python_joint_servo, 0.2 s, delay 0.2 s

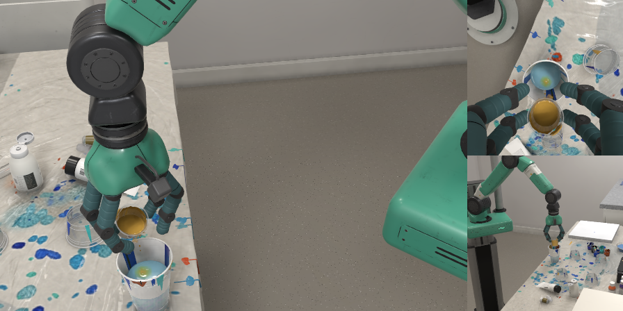R joints -45 38 100 0 42 -29, 416 350 154, 0 0 -100, 27 96 0, 34, tips 18 -25 147, 18 25 147, -18 25 147, -18 -25 147. Torso joints 792. Camera 37 657 658, 46 -62 -63, -81 -59 0
arm.servo_j([-0.778, 0.669, 1.737, -0.004, 0.740, -0.514])
arm.gripper.move(0.034)
arm.move_thumb(0.018, -0.025, 0.147)
arm.move_index(0.018, 0.025, 0.147)
arm.move_middle(-0.018, 0.025, 0.147)
arm.move_ring(-0.018, -0.025, 0.147)
torso.move(0.792)

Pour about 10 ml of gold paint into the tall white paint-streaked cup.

arm.servo_j([-0.719, 0.703, 1.658, 0.148, 0.862, -0.675])
arm.move_middle(-0.018, 0.017, 0.145)
arm.move_ring(-0.018, -0.017, 0.145)
